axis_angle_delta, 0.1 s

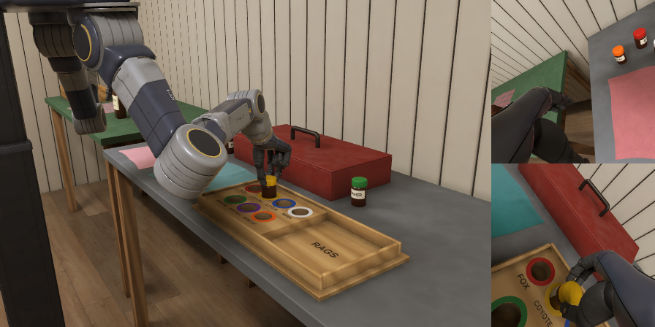R 442 -198 78, -1 0 -100, 91 41 -1, 29, tips 15 26 124, 24 70 125, 6 71 125, -10 42 56, -22 42 51. L 333 558 208, 0 0 -100, -92 -39 0, 96, tips 15 12 123, 21 -106 124, 4 -106 125, -13 -107 122, -28 -104 102. Base. Camera -177 -1068 474, 51 80 -32, 84 -55 -4

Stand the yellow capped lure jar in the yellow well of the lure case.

right position: 0.0 0.1 0.0; gripper: 3.0; thumb: 0.1 -0.2 0.0; index: 0.0 0.2 0.0; middle: 0.1 0.1 0.0; ring: 0.0 -0.1 0.0; little: 0.0 0.0 0.0
left position: 0.0 0.0 0.0
base: 0.0 0.0 0.0
